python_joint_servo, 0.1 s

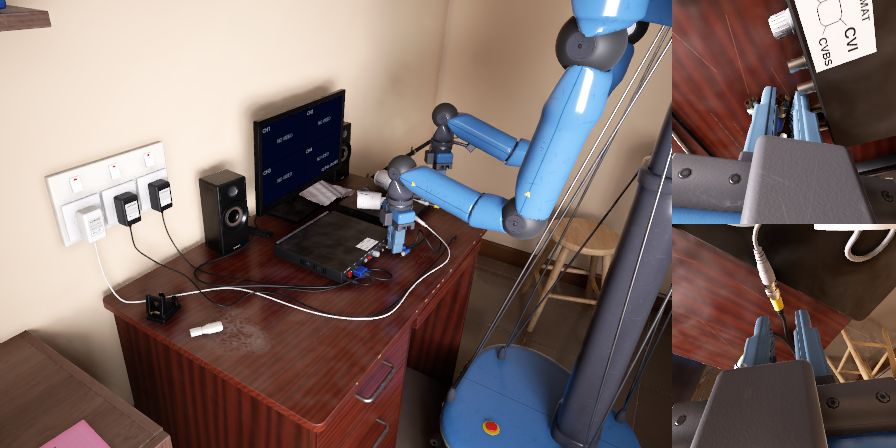R joints -12 7 104 -1 -112 -27, 455 -138 89, -3 -2 -100, 63 -77 0, 22. L joints -7 1 99 0 -100 64, 437 169 21, 0 0 -100, 84 -55 0, 15. Torso joints 677. Base. Camera -55 1230 708, 48 -74 -48, -83 -56 3
right.servo_j([-0.211, 0.118, 1.811, -0.012, -1.958, -0.478])
right.gripper.move(0.022)
left.servo_j([-0.128, 0.013, 1.724, 0.003, -1.740, 1.122])
left.gripper.move(0.015)
torso.move(0.677)
base.move(0.000, 0.000, 0.000)

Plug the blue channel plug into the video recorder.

right.servo_j([-0.211, 0.120, 1.809, -0.012, -1.959, -0.478])
left.servo_j([-0.127, 0.011, 1.703, 0.003, -1.722, 1.121])
left.gripper.move(0.016)
